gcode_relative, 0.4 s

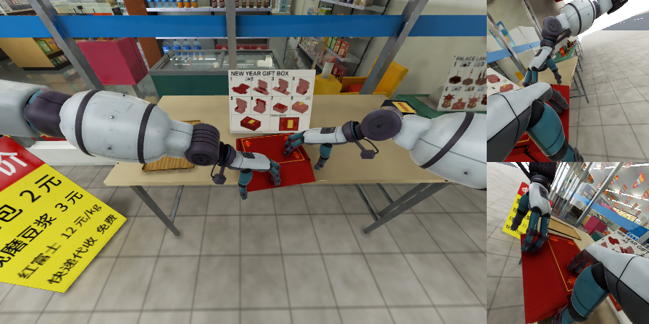R 653 -231 892, 9 13 -99, 51 85 16, 105, tips 21 -1 154, 30 122 155, 6 127 153. L 534 -58 875, -11 -21 -97, -42 90 -14, 101, tips 21 3 153, 30 -118 155, 8 -119 154. Base. Head 0 48. Camera 226 0 1344, 67 0 -74, 0 -100 0

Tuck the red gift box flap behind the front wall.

T1 G91 G1 X0.0 Y0.0 Z0.0 A0.0 B0.0 C0.0 S90.0
T1 M100 (index) -0.1 2.6 0.7
T1 M100 (middle) 0.7 -1.3 1.1
T2 G91 G1 X-5.8 Y-16.1 Z-13.6 A1.1 B-3.9 C16.4 S98.7
T2 M100 (middle) -1.5 1.2 0.4
